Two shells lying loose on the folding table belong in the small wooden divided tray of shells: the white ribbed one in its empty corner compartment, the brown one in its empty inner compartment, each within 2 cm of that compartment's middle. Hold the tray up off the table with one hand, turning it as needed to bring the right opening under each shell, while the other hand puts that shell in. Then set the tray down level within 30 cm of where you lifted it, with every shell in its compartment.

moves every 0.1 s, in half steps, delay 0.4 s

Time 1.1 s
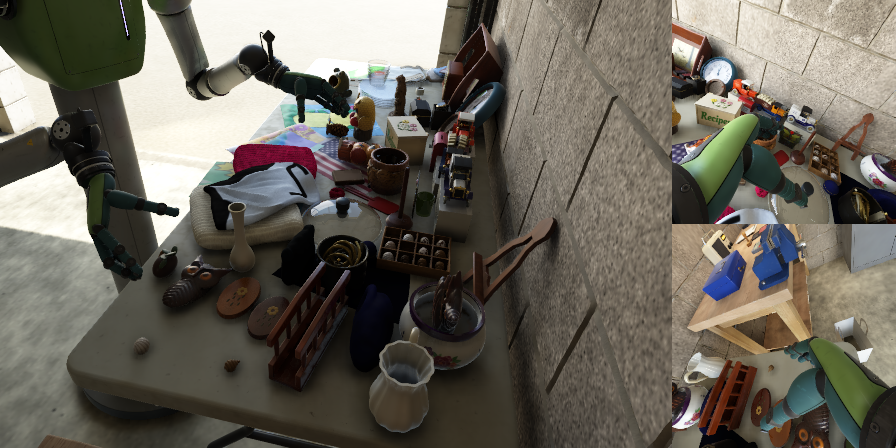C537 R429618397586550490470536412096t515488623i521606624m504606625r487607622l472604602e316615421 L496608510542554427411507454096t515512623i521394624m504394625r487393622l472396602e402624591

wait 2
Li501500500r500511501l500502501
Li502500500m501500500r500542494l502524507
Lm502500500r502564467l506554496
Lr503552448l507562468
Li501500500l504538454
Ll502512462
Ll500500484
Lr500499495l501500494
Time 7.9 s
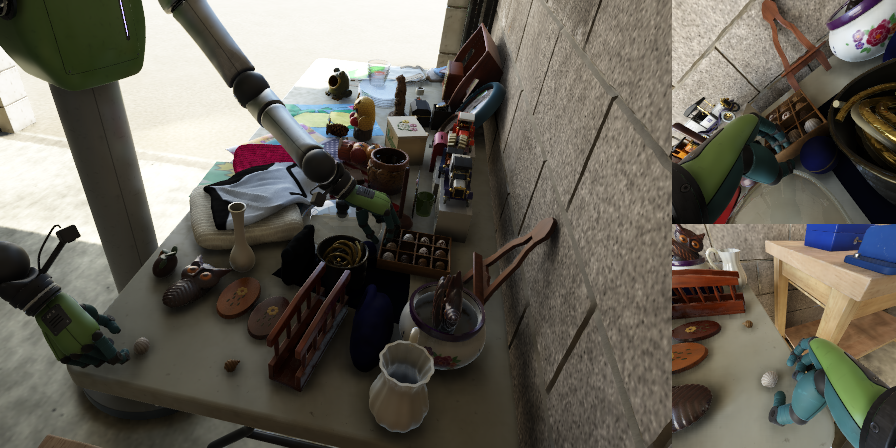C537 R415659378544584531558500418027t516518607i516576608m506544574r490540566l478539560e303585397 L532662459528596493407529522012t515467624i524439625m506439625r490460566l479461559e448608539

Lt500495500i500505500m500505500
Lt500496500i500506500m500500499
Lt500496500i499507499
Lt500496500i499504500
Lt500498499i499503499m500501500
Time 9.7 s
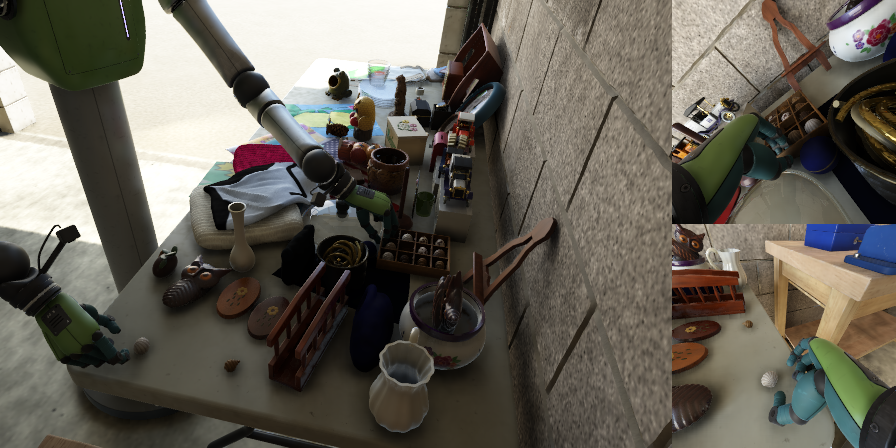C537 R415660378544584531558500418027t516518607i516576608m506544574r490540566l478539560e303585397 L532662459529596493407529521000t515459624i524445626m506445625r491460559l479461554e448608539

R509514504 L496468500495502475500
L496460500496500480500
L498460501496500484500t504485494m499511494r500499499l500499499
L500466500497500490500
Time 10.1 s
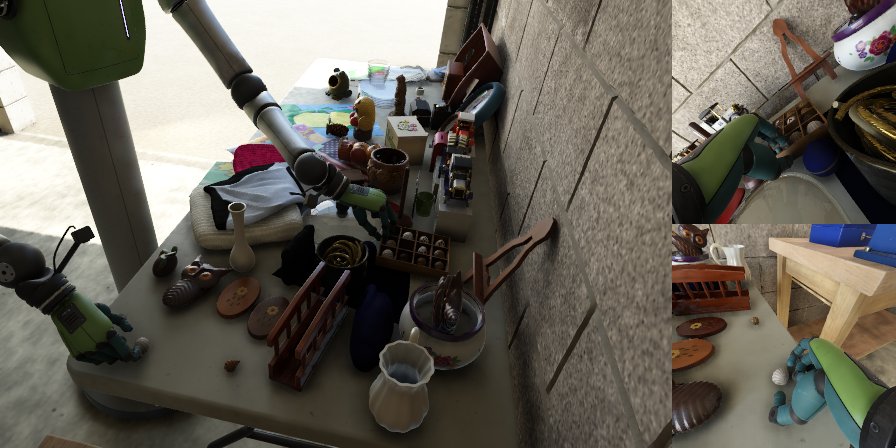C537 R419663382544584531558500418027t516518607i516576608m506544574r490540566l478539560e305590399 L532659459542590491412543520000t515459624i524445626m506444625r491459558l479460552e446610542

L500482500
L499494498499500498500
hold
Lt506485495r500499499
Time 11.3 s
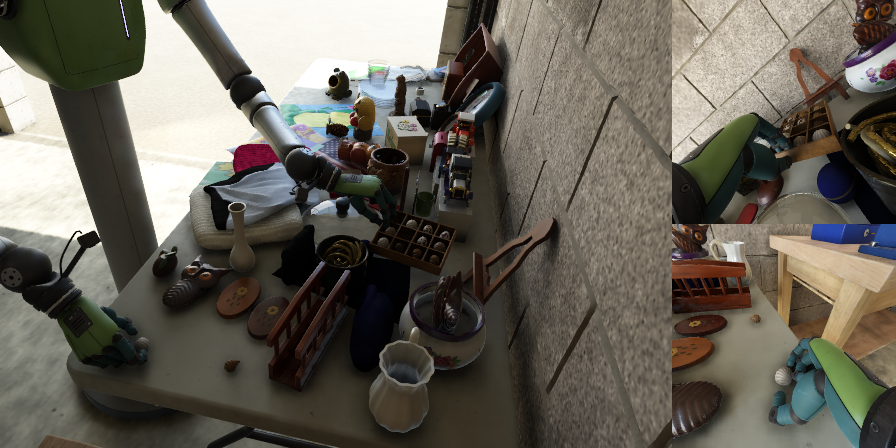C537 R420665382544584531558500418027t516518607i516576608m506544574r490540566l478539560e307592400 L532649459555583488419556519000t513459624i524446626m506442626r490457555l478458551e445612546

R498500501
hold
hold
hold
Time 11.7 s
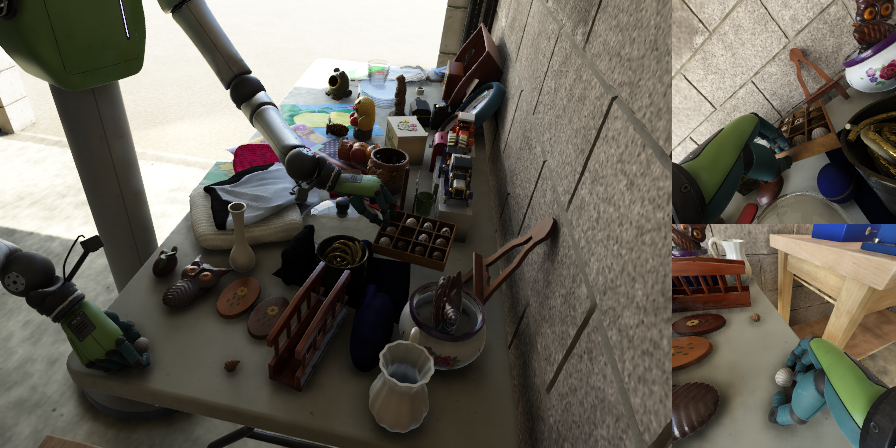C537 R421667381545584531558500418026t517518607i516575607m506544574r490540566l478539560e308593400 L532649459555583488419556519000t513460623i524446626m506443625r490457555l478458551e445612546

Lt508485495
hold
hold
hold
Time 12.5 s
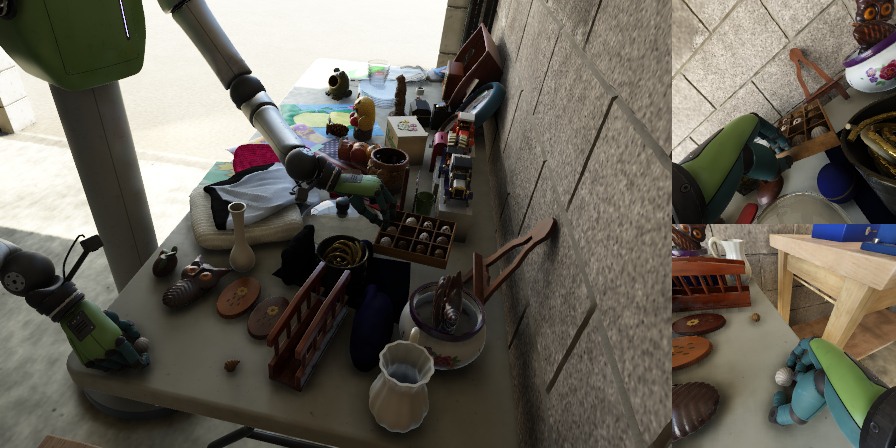C537 R421667381544584531558500418027t516518607i516576608m506544574r490540566l478539560e308593400 L532649459555583488419556519000t514460624i524446626m506443625r490457555l478458551e445612546

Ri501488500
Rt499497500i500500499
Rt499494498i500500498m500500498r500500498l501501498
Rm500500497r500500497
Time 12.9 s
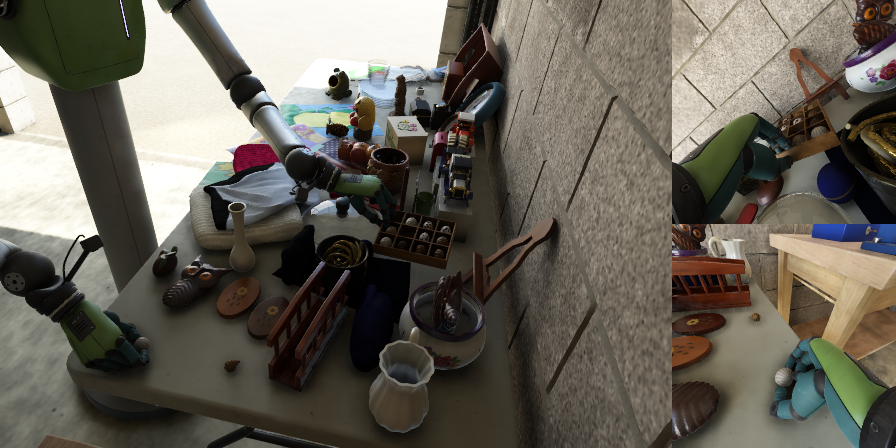C537 R421667381544584531558500418014t517527607i517567608m506544574r490540566l478539560e308593400 L532649459555583488419556519000t514460624i524446626m506443625r490457555l478458551e445612546

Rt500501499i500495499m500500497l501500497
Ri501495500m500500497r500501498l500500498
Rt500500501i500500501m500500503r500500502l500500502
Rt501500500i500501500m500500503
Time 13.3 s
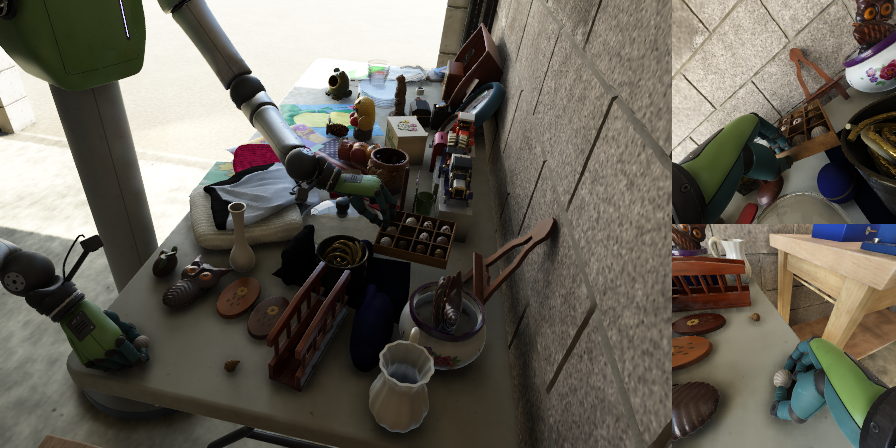C537 R421667381544584531558500418016t517524606i518565607m506544573r490540565l479539559e308593400 L532649459555583488419556519000t514460624i524446626m506443625r490457555l478458551e445612546

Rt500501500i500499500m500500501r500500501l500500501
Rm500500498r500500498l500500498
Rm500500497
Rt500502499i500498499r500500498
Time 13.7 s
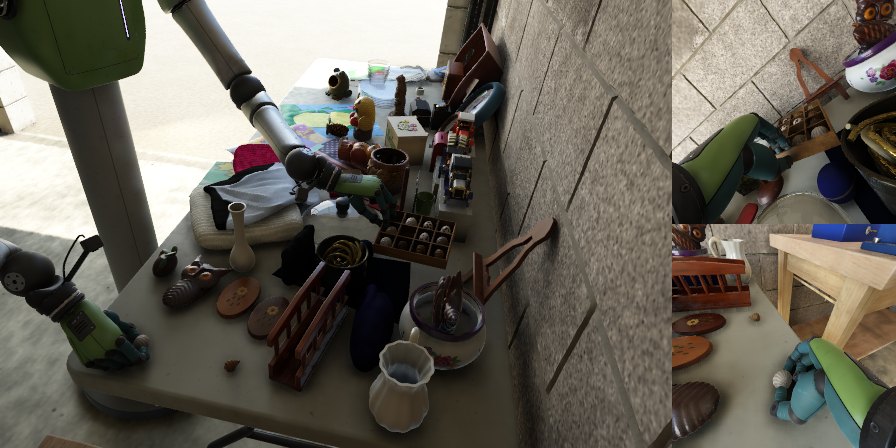C537 R421667381544584531558500418013t517525606i518562607m506543571r490541563l479539557e308593400 L532649459555583488419556519000t514460624i524446626m506443625r490457555l478458551e445612546

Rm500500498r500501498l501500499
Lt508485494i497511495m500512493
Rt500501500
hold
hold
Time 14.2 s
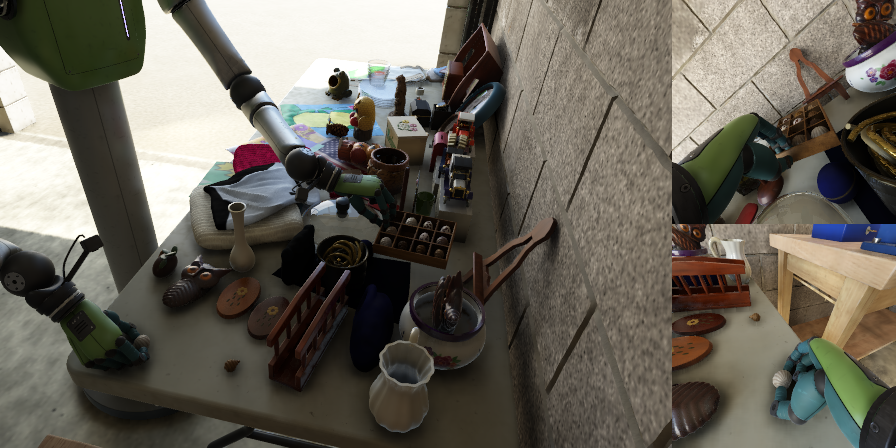C537 R421667381544584531558500418013t517525606i518562608m506543571r490540563l478539557e308593400 L532649459555583488419556519000t514460624i524446626m506443625r490457555l478458551e445612546

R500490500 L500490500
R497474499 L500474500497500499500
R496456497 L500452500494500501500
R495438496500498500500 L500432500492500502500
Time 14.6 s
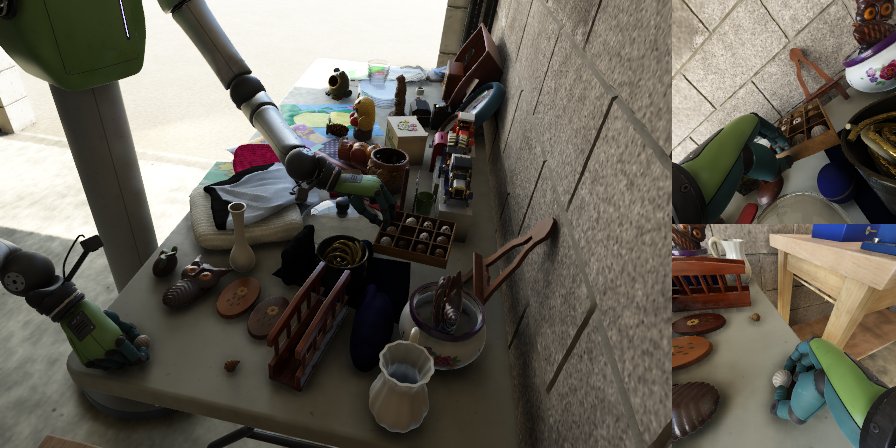C537 R421667381544584531558500418012t517526606i518562607m506543570r490541562l479539556e308593400 L532649459555583488419556519000t515460624i525446626m508444625r490457555l478458551e445612546

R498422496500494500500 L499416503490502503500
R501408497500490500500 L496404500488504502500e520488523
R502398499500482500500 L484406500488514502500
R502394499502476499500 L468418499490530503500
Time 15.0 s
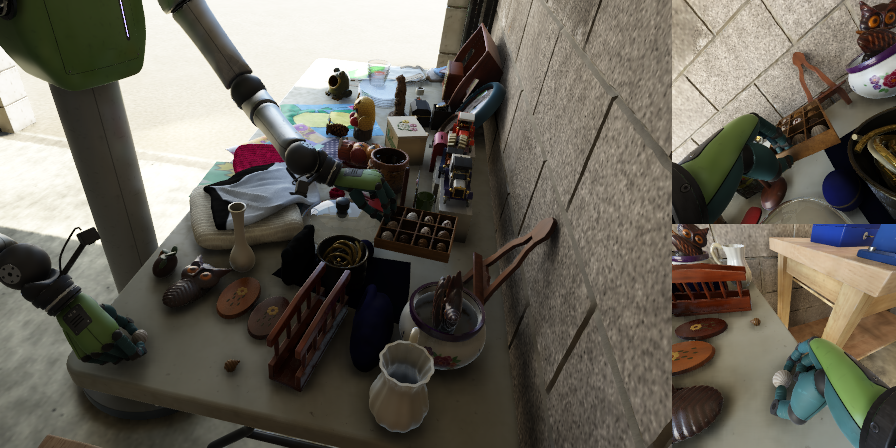C537 R420662381544584531558500418012t517526607i518562607m506543570r490541562l479539556e306590399 L532644459554583486419556518000t515460624i525446626m508444625r490457555l478458551e445612547

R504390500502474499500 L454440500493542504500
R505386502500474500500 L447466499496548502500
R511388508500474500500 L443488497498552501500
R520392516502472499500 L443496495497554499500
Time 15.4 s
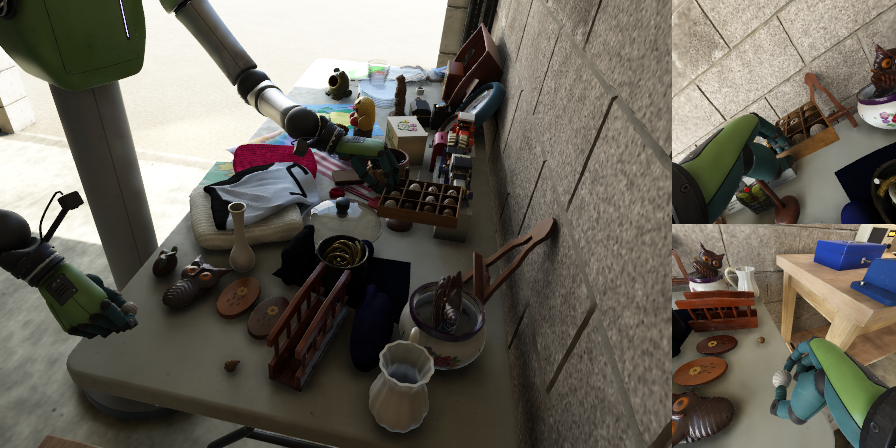C537 R420645381542584533562500422012t517526607i518562607m506543570r490541562l479539556e303577392 L531627459552583479418555516000t516460624i525446626m508444625r490457555l478458551e449610552

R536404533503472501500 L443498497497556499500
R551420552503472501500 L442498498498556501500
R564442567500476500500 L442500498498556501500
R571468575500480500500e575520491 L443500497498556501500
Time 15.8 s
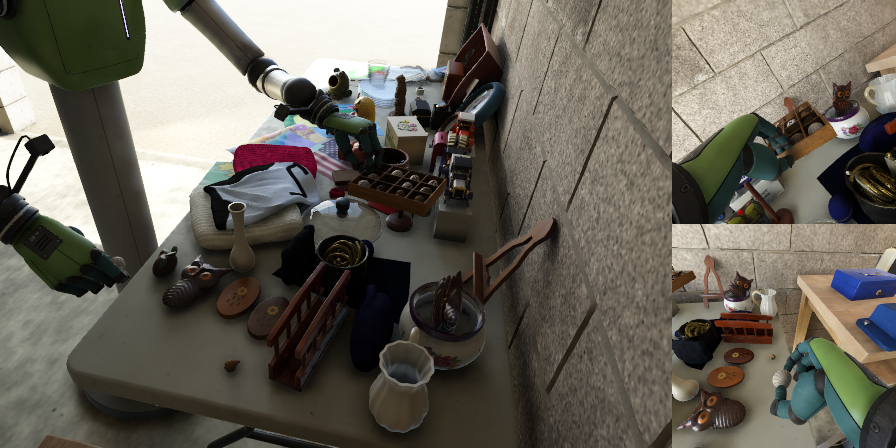C537 R421618382534584541577499437012t517526607i518562607m506543569r490541562l479539556e302564388 L518616458538583459428554543000t517460624i525445626m508445624r490457555l478458551e454606568

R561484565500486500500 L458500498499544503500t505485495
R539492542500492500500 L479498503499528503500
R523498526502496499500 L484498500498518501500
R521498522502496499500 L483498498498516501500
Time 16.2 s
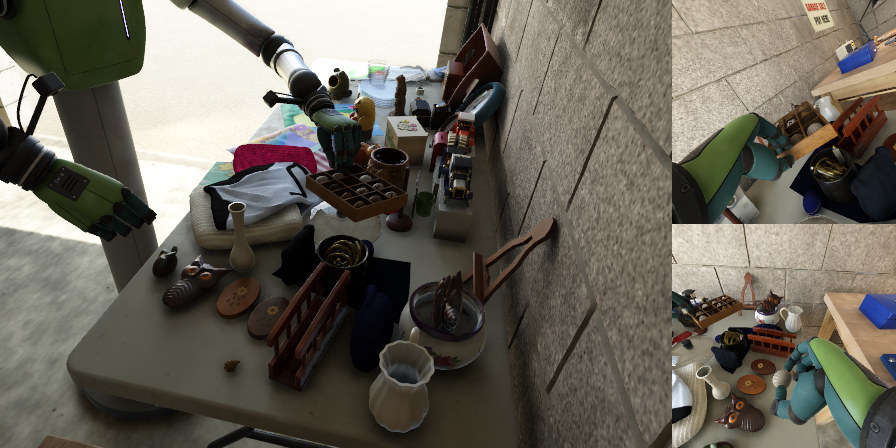C537 R429601390526584548588500452012t517526607i518562607m506543569r490541562l479539556e312565385 L506615456521583448449555566000t517460624i525445626m508445624r490457555l478458551e463593581

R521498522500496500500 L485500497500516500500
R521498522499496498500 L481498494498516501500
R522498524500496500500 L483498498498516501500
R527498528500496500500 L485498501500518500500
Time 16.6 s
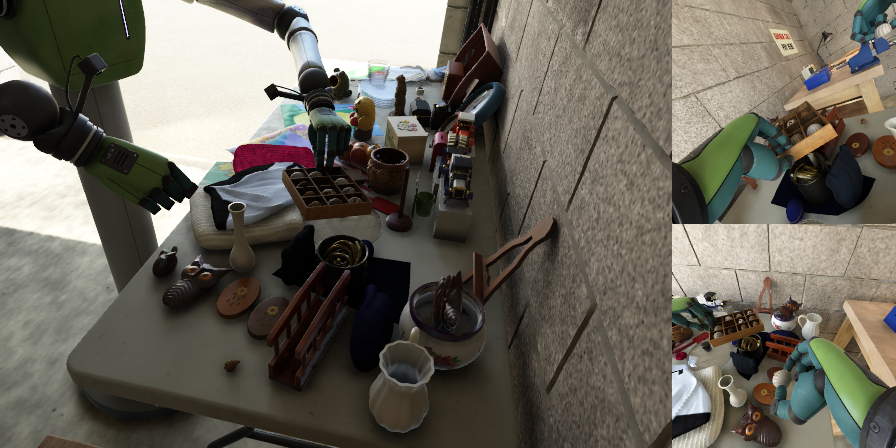C537 R441598403521584550592500461012t517526607i518562607m506543569r490541562l479539556e323568385 L496615455505583444471554579000t517460624i525445626m508445624r490457555l478458551e472576584

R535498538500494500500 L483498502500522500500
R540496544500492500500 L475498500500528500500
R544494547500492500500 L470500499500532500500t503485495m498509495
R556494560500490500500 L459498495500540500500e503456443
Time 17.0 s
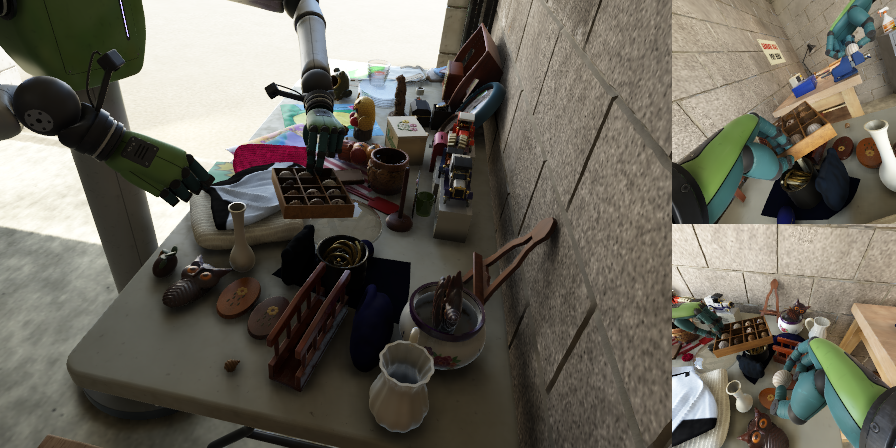C537 R445597408520584551593500464012t517526607i518562607m506543569r490541562l479539556e329570385 L492615454497583444480555581000t517460624i525445626m508446624r490457555l478458551e478559579

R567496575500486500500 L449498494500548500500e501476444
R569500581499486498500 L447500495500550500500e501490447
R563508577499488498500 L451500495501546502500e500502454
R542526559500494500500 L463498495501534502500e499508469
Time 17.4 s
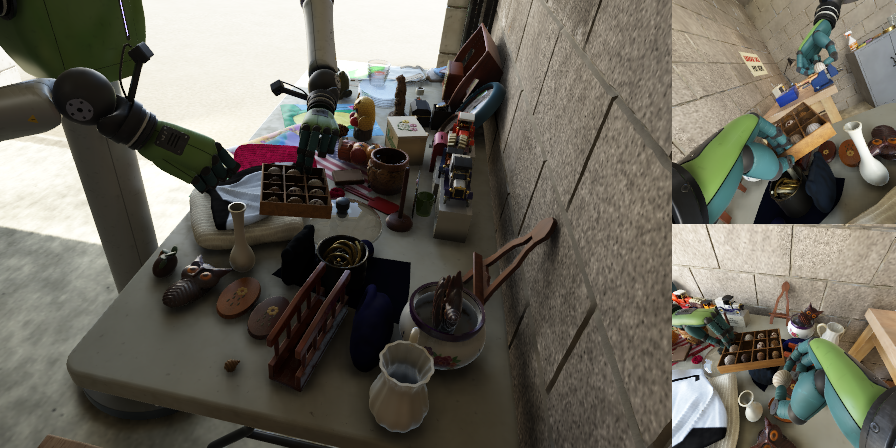C537 R454597417517584552595500469012t517526607i518562607m506543569r490541562l479539556e339573386 L487615454487583445497555584000t517461624i525445626m507446624r490457555l478458551e482540567

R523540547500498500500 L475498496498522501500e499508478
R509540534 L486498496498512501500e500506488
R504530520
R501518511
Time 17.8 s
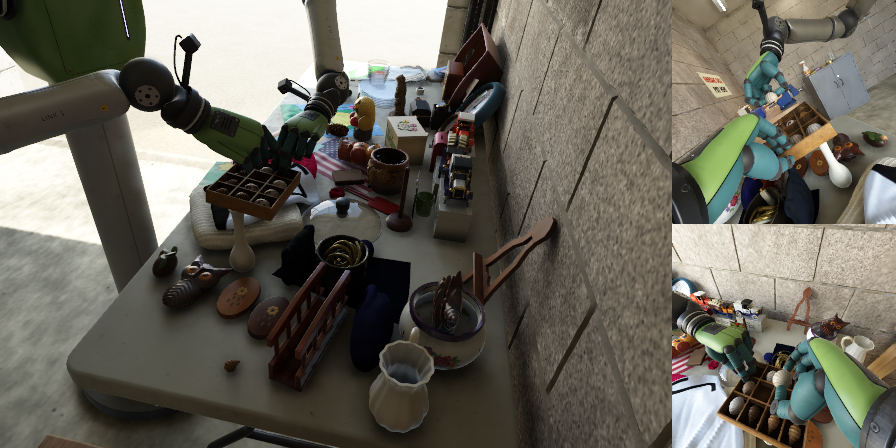C537 R468597434512584553598500478012t517526607i518562607m506543569r490541562l479539556e358575391 L475615453469583454527554580000t517461624i525445626m506446624r490457555l478458551e482537556

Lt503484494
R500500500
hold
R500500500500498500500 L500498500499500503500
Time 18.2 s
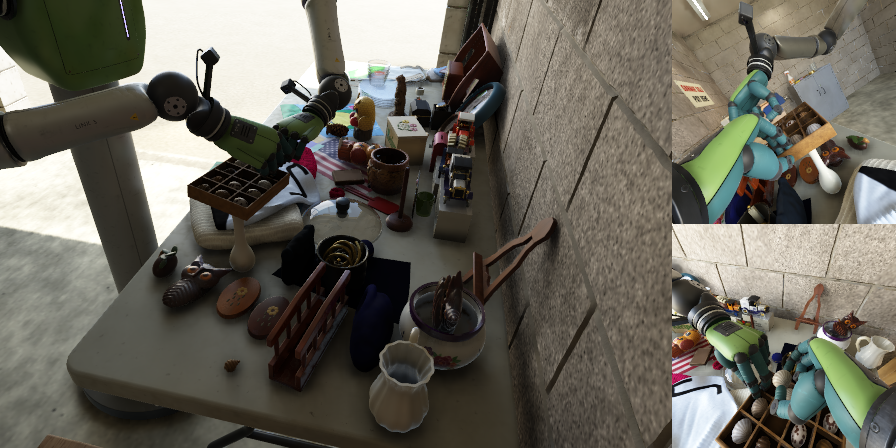C537 R471605442511584553598500479012t517526607i518562607m506543569r490541562l479539556e362579395 L471615453464583458535554576000t517461624i525445626m506446624r490457555l478458551e482537553

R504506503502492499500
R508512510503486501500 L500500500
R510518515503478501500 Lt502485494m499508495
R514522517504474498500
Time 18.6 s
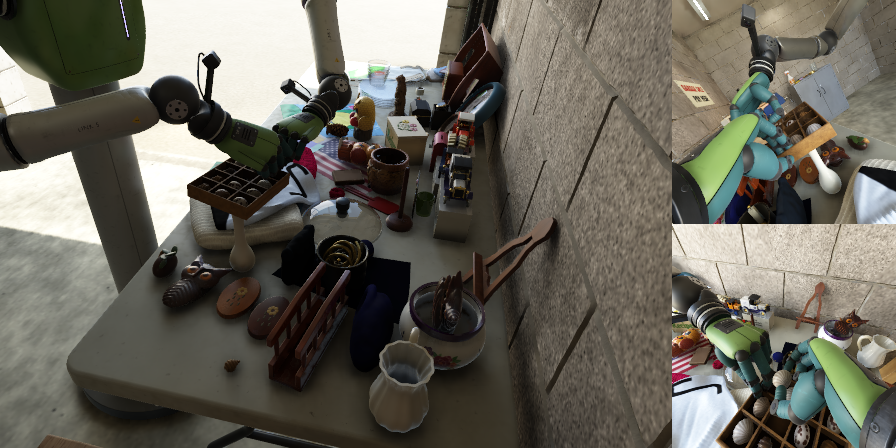C537 R472606442511584553598500479012t517526607i518562607m506543569r490541562l479539556e362580395 L471615453464583458535554576000t516460624i525445626m506446624r490457555l478458551e482537553

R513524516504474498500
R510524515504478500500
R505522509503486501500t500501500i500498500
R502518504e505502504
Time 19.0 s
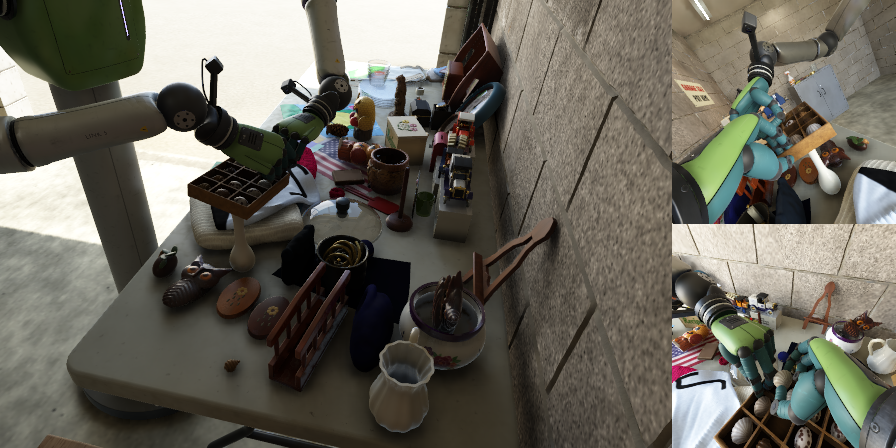C537 R473608444505583555599501490012t517526606i518563608m506543569r490541562l479539556e364581397 L471615453463583458535554577000t516460624i525445626m506446624r490457555l478458551e482538553

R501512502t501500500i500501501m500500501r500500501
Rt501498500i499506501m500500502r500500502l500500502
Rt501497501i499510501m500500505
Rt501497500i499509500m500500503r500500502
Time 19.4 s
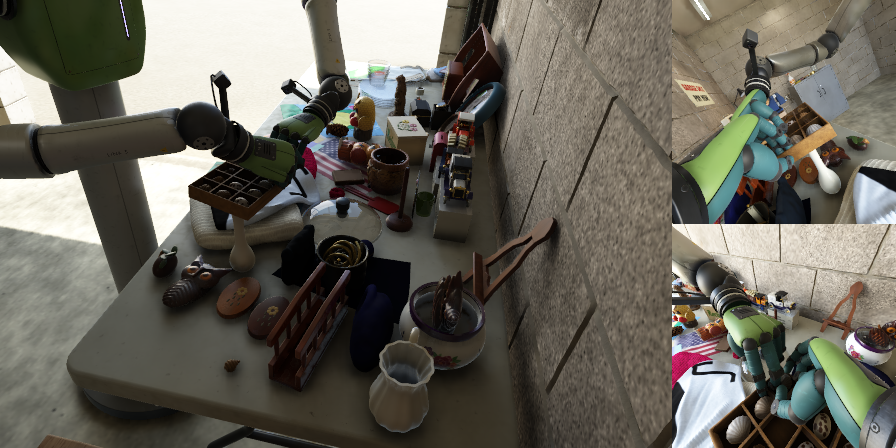C537 R474613447497582558600500506011t517526606i518561607m506543569r490541562l479539556e369583401 L471615453463583458534554577000t516461624i525445626m506446624r490457555l478458551e482538553

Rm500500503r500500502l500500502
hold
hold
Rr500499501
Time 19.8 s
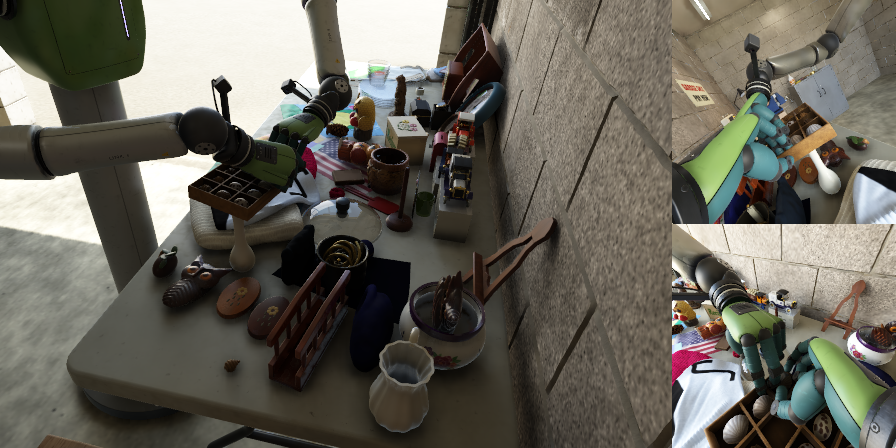C537 R475614447497582558600500506014t516525606i517565608m506543572r490541563l479539558e369583401 L471615453463583458534554577000t516461624i525445626m506446624r490457555l478458551e482538553

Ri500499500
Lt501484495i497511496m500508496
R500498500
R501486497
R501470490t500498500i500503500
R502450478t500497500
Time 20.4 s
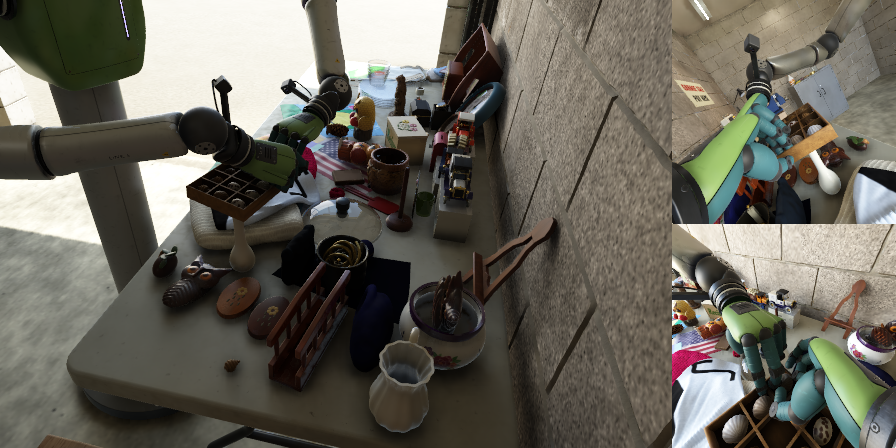C537 R475614447497582557600500506018t517523606i517570607m506543575r490540566l479539560e369583401 L471615453463583458535554576000t516461624i525445626m506446624r490457555l478458551e482538553

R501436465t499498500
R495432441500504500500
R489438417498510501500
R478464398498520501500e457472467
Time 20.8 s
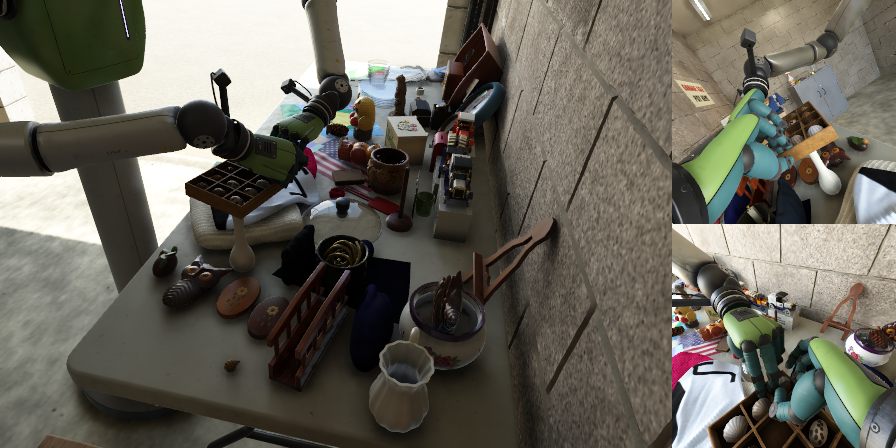C537 R475611446497582558600500506019t517523606i517570607m506543575r490540566l479539560e369582400 L471615453463583458535554576000t515460624i525445626m507445624r490457555l478458551e482538553

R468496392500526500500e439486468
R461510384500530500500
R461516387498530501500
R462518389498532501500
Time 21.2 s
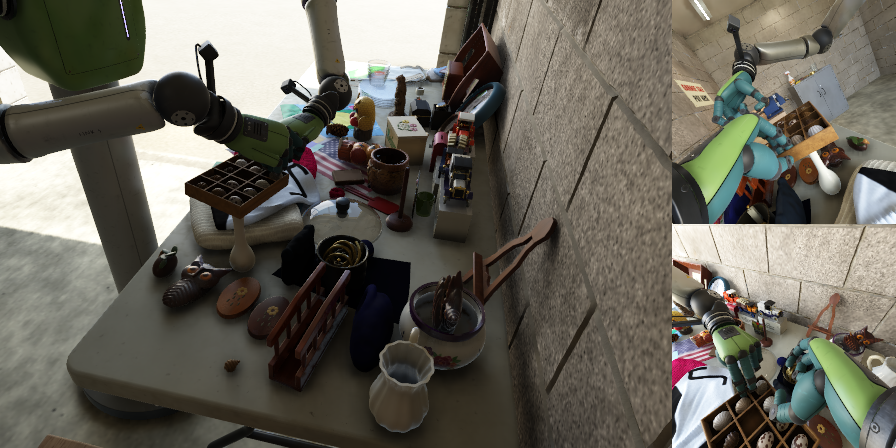C537 R473596431500582557600500500022t516521606i517573607m506543575r490540566l479539560e367575395 L471615453463583458535554576000t515460624i525445626m507445625r490457555l478458551e482538553

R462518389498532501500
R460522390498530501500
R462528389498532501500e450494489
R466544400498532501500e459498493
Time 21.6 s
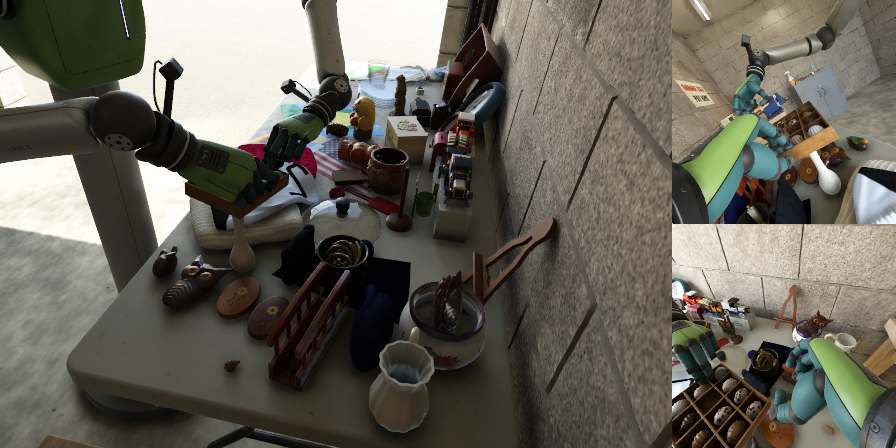C537 R465599406512582555597501477022t516521606i517573607m506543575r490540566l479539560e354573389 L471615453463583458535554576000t515460624i525445626m507445625r490457555l478458551e482538553

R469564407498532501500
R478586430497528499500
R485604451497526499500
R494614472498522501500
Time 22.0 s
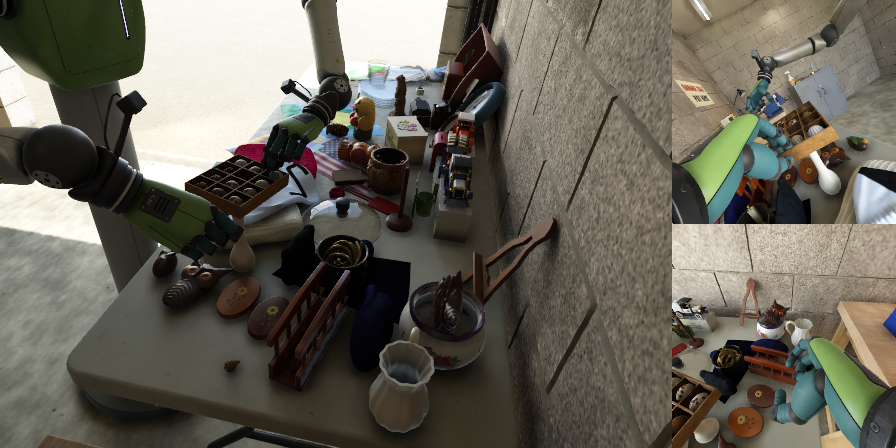C537 R458604382525583550589501455022t516521606i517573607m506543575r490540566l479539560e342573386 L471615453463583458535554576000t515460624i525445626m507445625r490457555l478458551e482538553

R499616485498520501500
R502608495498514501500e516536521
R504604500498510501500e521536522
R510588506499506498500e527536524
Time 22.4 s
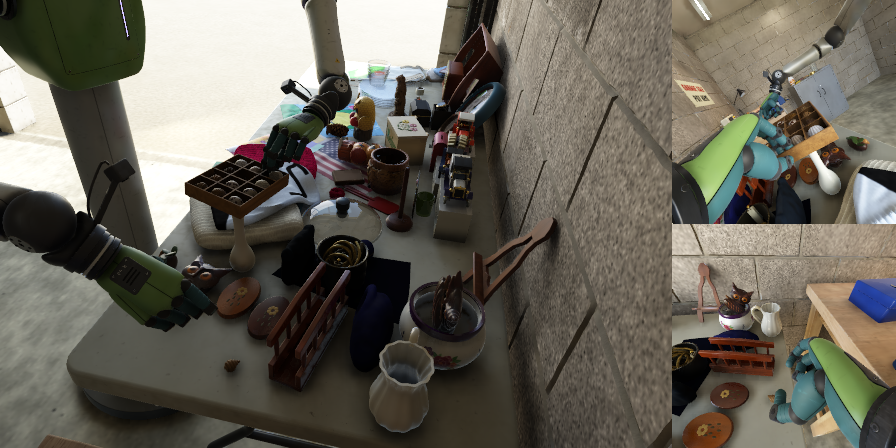C537 R454624367534583543578500437022t516521606i517573607m506543575r490540566l479539560e337577388 L471615453463583458535554576000t515460624i525445626m507445625r490457555l478458551e482538553

R511580512
R510562510
R507542508
R502522504
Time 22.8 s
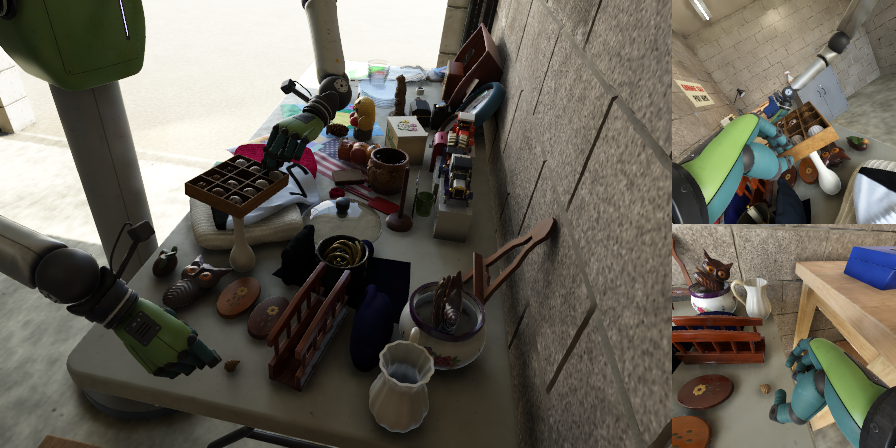C537 R454647366538584539572500430022t516521606i517573607m506543575r490540566l479539560e341586393 L471615453463583458535554576000t515460624i525445626m507445625r490457555l478458551e482538553

hold
Lt503484494
hold
hold
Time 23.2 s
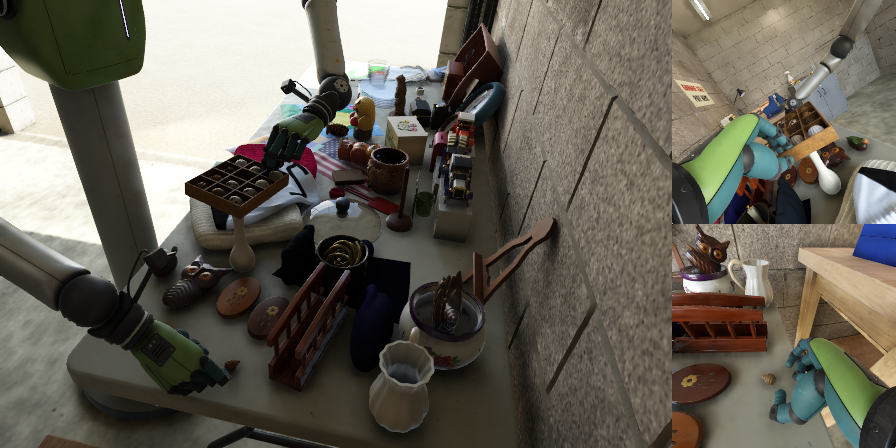C537 R456659368538584539571500430022t516521606i517573607m506543575r490540566l479539560e346592398 L471615453463583458535554576000t515460624i525445626m507445625r490457555l478458551e482538553

R505502509
R511508517
R517516523
R517522518
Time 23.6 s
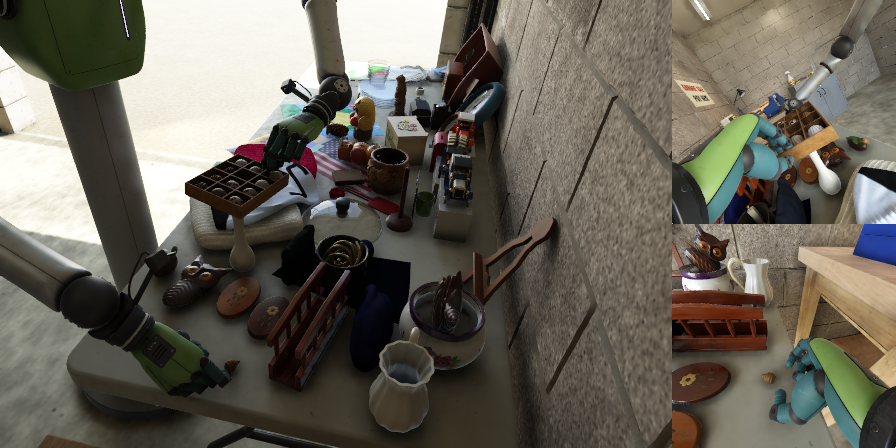C537 R456660368539584539571500430022t516521606i517573607m506543575r490540566l479539560e346593398 L471615453463583458535554576000t515460624i525445626m507445625r490457555l478458551e482538553

R515524510
R513522502
R506514499
hold
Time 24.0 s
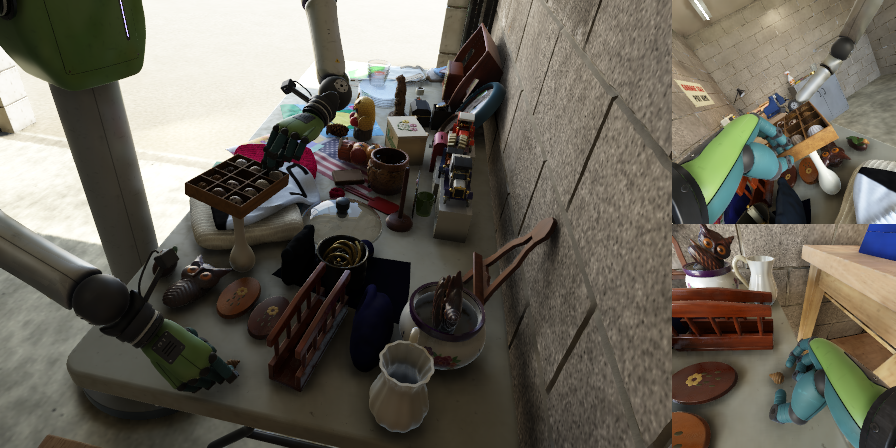C537 R459662371539584539571500430022t516521606i517573607m506543575r490540566l479539560e348594399 L471615453463583458535554576000t515460624i525445626m507445625r490457555l478458551e482538553

hold
hold
R502502499
R503504501
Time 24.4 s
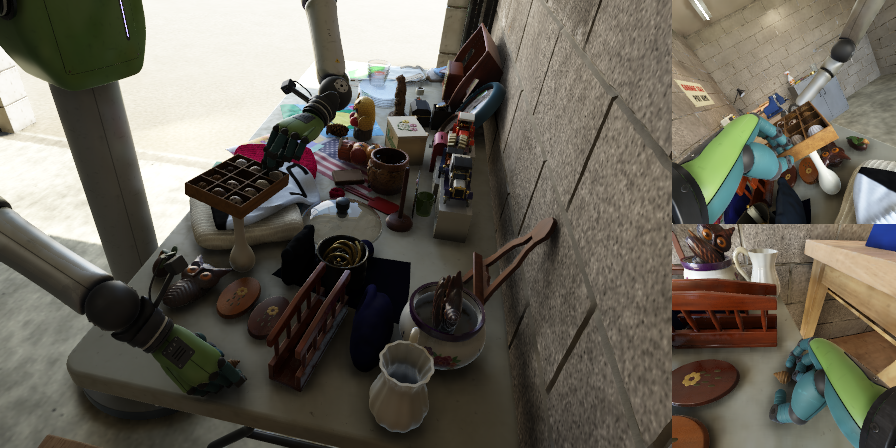C537 R461666372538584539571500430022t516521606i517573607m506543575r490540566l479539560e352596402 L471615453463583458535554576000t515460624i525445626m507445625r490457555l478458551e482538553

R505508502
R504510500
R504510498
R498500501
Ri499500500
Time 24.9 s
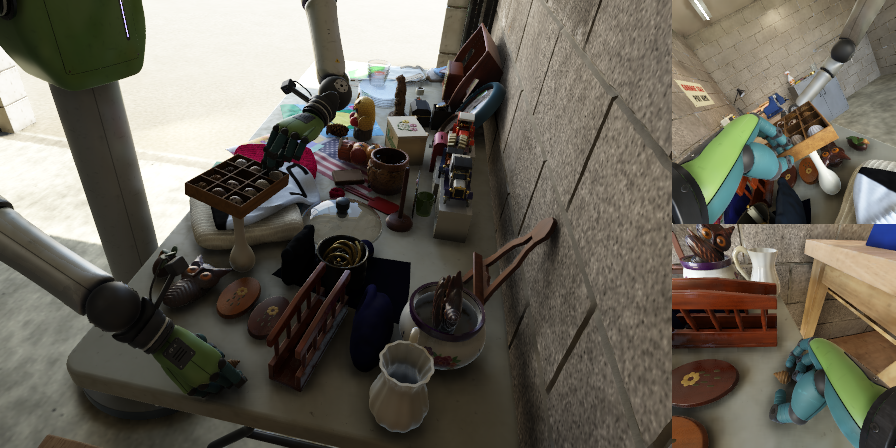C537 R461666372539584539571500430022t516521606i517573607m506543575r490540566l479539560e353596402 L471615453463583458535554576000t515460624i525445626m507445625r490457555l478458551e482538553

hold
hold
hold
Rt500501500
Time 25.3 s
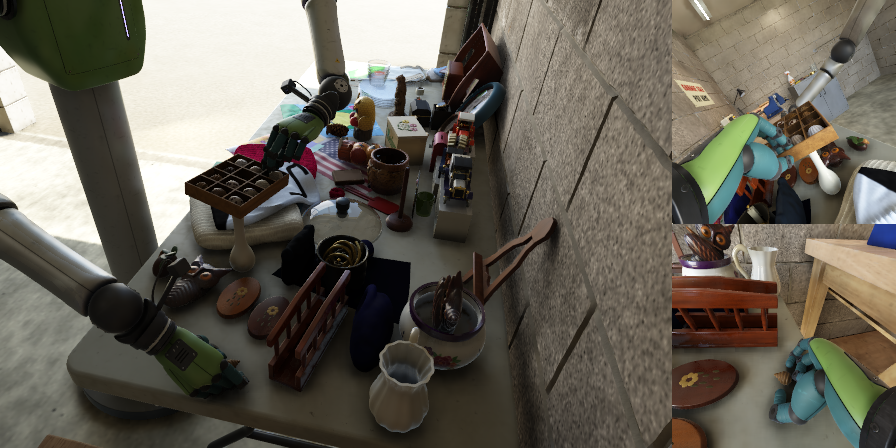C537 R462667372538584539571500430022t516521606i517573607m506543575r490540566l479539560e354596403 L471615453463583458535554576000t515460624i525445626m507445625r490457555l478458551e482538553

hold
Rr499501500
Rt501504500i501496500
Rt501509500i501491500
Rt501511500i501489500r501500500
Ri501489500
Rt500506500i500495500
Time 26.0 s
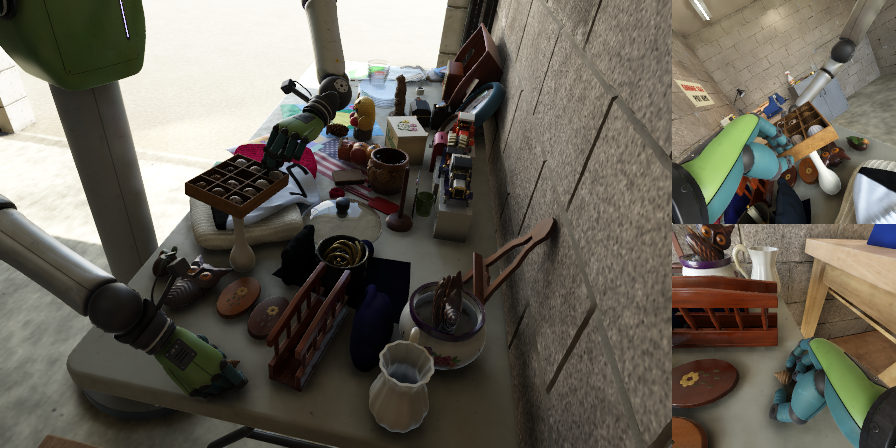C537 R462667372539584539571500430022t516521606i517573607m506543575r490540566l479539560e354596403 L471615453463583458535554576000t515460624i525445626m507445625r490457555l478458551e482538553

Rt500496500i500500499m500500499
Rt499494499i500500498m500500498r499500498l500500498
Rm500500497r499500497
R500500500t500500499i500496500m500500497l500500497
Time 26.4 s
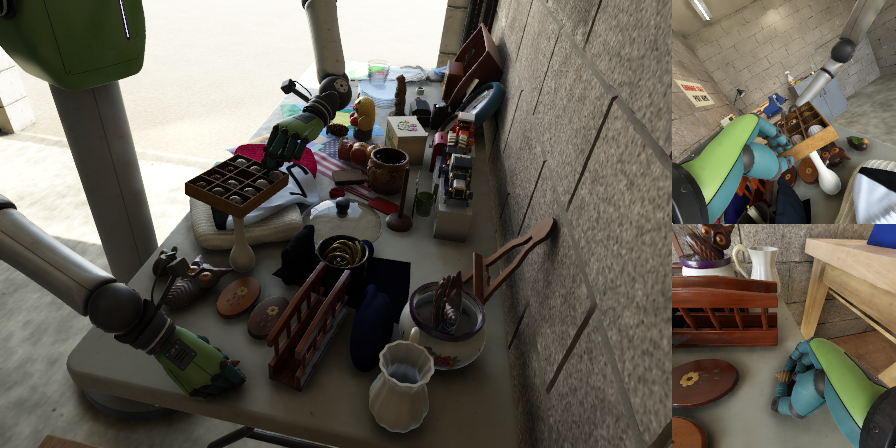C537 R462667372539584539571500430007t517531606i518563608m506543575r490541566l479539560e354596403 L471615453463583458535554576000t515460624i525445626m507445625r490457555l478458551e482538553

Rm500500497r500500498
Ri500497500r500501498
hold
Rt500501500
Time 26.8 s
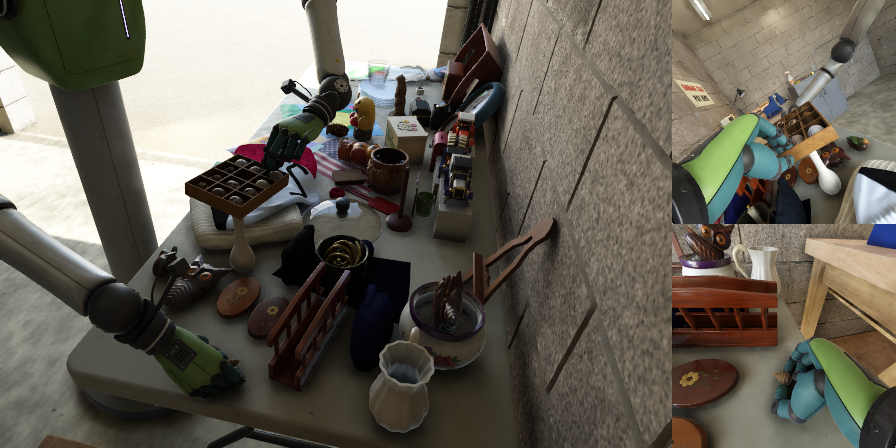C537 R462667372538584539571500430011t517527606i518562607m506543573r490541565l479539559e354596403 L471615453463583458535554576000t516460624i525445626m507445625r490457555l478458551e482538553

Ri500498500
R500492500 L497498504499500498500
R499474498t500501500 L490498510499500494500
R496450497 L484498516498502492500e501498527
